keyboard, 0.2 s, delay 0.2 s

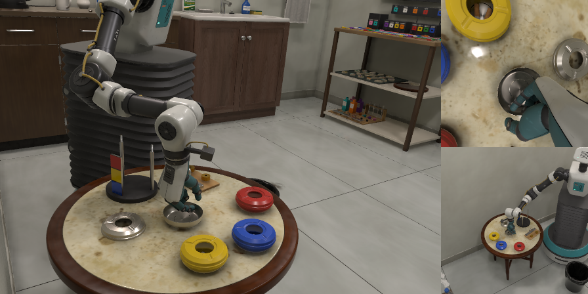R -34 494 834, 46 72 52, -51 69 -51, 5, tips 15 33 124, 15 62 126, 7 44 75, -10 40 66, -22 39 59. Base. Camera 1030, 2 38 93, 100 -6 0

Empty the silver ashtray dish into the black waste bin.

> f1 w1 k5 q3 j3 x1
